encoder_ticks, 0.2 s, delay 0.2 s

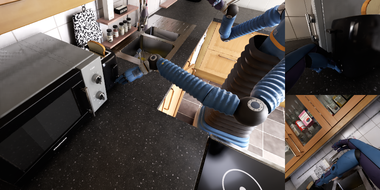R joints 35 30 -39 143 -18 -56 130, 567 -7 363, 52 84 14, 77 -54 33, 116, tips 15 -27 139, 23 111 142, 6 111 142, -11 111 137. L joints 52 62 -55 90 10 -69 129, 870 636 42, 70 5 -71, -15 -97 -21, 9, tips 16 -23 145, 14 -55 141, 7 -38 69, -9 -36 57. Torso joints 403. Camera 504 1210 645, 23 -64 -73, -91 -40 6
2446,2393,1602,3676,1845,1411,3529,116,15,-27,139,23,111,142,6,111,142,-11,111,137,2636,2750,1417,3077,2161,1264,3517,9,16,-23,145,14,-55,141,7,-38,69,-9,-36,57,403

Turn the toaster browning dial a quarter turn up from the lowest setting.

2448,2391,1601,3675,1845,1410,3528,116,15,-27,139,23,111,142,6,111,142,-11,111,137,2637,2732,1366,3080,1969,1216,3508,0,15,-46,144,18,-35,131,7,-37,66,-9,-36,57,403
